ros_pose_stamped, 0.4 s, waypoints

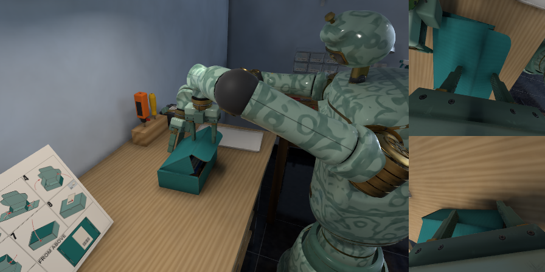R 676 -30 51, 14 41 -90, 5 -91 -40, 84. L 538 20 145, -2 0 -100, -100 0 2, 62. Base. Camera 310 728 576, 26 -83 -49, -95 -30 -1
right_pose: {position: {x: 0.6757, y: -0.0296, z: 0.0509}, orientation: {x: -0.975, y: -0.012, z: -0.075, w: 0.208}}
right_gripper: {position: 0.0837}
left_pose: {position: {x: 0.5385, y: 0.0197, z: 0.1454}, orientation: {x: 0.706, y: -0.708, z: -0.009, w: 0.007}}
left_gripper: {position: 0.0620}
base: {forward: 0.0000, left: 0.0000, turn_left: 0.000}

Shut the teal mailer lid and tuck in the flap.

right_pose: {position: {x: 0.6710, y: -0.0290, z: 0.0496}, orientation: {x: -0.975, y: -0.007, z: -0.076, w: 0.208}}
left_pose: {position: {x: 0.5329, y: 0.0209, z: 0.1359}, orientation: {x: 0.698, y: -0.709, z: 0.072, w: -0.071}}
left_gripper: {position: 0.0541}
